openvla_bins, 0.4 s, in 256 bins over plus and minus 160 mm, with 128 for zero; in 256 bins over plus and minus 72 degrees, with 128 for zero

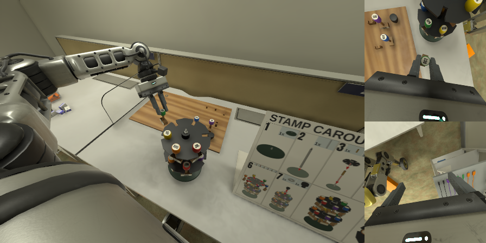R 496 399 -120, 0 71 70, 85 37 -37, 110. L -81 -45 489, 31 88 36, -76 46 -46, 22. Base. Head 31 45. Camera 482, 0 -71 -70

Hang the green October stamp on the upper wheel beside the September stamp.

128 128 128 128 128 128 255 153 137 84 128 147 147 1 128 128 128 128 128
